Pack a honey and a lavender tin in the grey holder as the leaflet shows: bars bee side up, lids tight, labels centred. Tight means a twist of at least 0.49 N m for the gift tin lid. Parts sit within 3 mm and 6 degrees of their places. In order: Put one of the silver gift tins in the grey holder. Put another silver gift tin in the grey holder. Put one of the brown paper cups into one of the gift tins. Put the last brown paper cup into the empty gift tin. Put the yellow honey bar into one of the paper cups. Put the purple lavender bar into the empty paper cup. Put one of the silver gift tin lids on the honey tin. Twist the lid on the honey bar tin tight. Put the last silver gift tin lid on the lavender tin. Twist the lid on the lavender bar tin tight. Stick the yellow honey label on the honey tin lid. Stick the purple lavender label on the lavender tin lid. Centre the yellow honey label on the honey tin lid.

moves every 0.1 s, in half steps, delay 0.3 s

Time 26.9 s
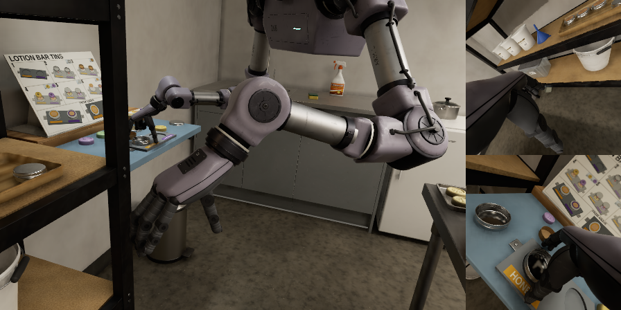C519 R420597563500600501400500507094t515492624i525601626m505601625r489540566l473538559e523551585 L484570364500600500593500537096t515512623i526395624m505394625r484394622l460398603e582538399

R481480440499472498500
R476490429500468500500
R476498426500466500500
R476500423500466500500
R475500427500468500500
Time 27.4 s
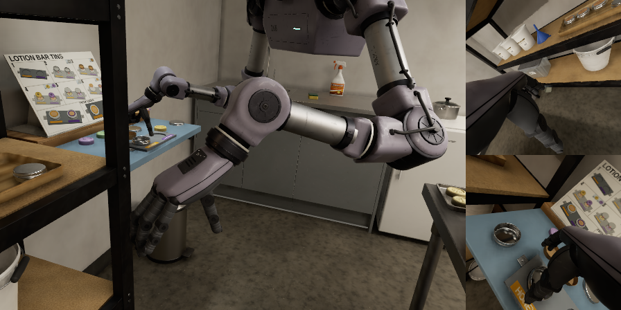C519 R417589553500600500400500490094t515492624i525601626m505601625r489540566l473538559e519553581 L484570364500600500593500537096t515512623i526395624m505394625r484394622l460398603e582538400

R476500429500468500500
R480500443500474500500
R489500462497484500500
R494500481497492500500
R498500491500496500500
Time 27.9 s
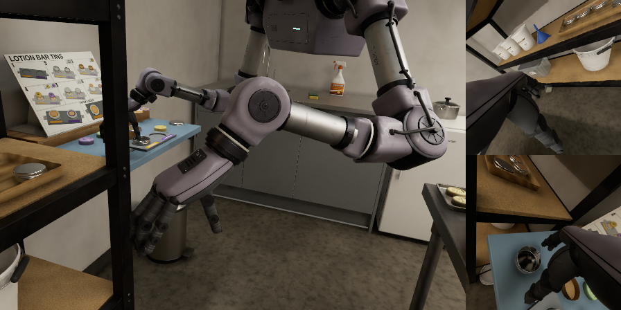C519 R411589533500600501408500461094t515492624i525601626m505601625r489540566l473538559e510555563 L484570364500600500593500537096t515512623i526395624m505394625r484394622l460398603e582538400

hold
hold
hold
R497518500t500502500m500498500
R496534498t500506500i500496500m500494500
